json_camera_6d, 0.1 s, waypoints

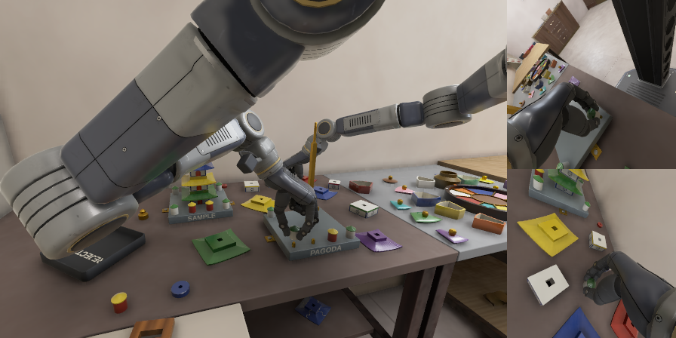R 132 66 870, -1 96 29, -95 -10 31, 11, tips 15 33 125, 24 56 126, 6 61 125, -10 43 56, -22 42 51. L 87 131 513, 0 96 30, -99 -5 15, 11, tips 15 -33 124, 24 -58 125, 6 -59 125, -10 -42 56, -22 -41 51. Camera 334, 1 -96 -29
{"right": {"position": [0.132, 0.066, 0.870], "rotation": [-0.322, 0.272, -0.907, -0.947, -0.100, 0.306], "gripper": 0.011, "thumb": [0.015, 0.033, 0.125], "index": [0.024, 0.056, 0.126], "middle": [0.006, 0.061, 0.125], "ring": [-0.010, 0.043, 0.056], "little": [-0.022, 0.042, 0.051]}, "left": {"position": [0.087, 0.131, 0.513], "rotation": [-0.154, 0.292, -0.944, -0.988, -0.050, 0.146], "gripper": 0.011, "thumb": [0.015, -0.033, 0.124], "index": [0.024, -0.058, 0.125], "middle": [0.006, -0.059, 0.125], "ring": [-0.010, -0.042, 0.056], "little": [-0.022, -0.041, 0.051]}}

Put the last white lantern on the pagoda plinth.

{"right": {"position": [0.132, 0.066, 0.870], "rotation": [-0.310, 0.279, -0.909, -0.951, -0.099, 0.294], "gripper": 0.000, "thumb": [0.016, 0.048, 0.120], "index": [0.022, 0.049, 0.123], "middle": [0.006, 0.053, 0.121], "ring": [-0.010, 0.042, 0.057], "little": [-0.022, 0.042, 0.051]}, "left": {"position": [0.087, 0.133, 0.513], "rotation": [-0.153, 0.293, -0.944, -0.988, -0.052, 0.144], "gripper": 0.000, "thumb": [0.016, -0.046, 0.120], "index": [0.022, -0.051, 0.122], "middle": [0.006, -0.053, 0.122], "ring": [-0.010, -0.043, 0.056], "little": [-0.021, -0.041, 0.052]}}
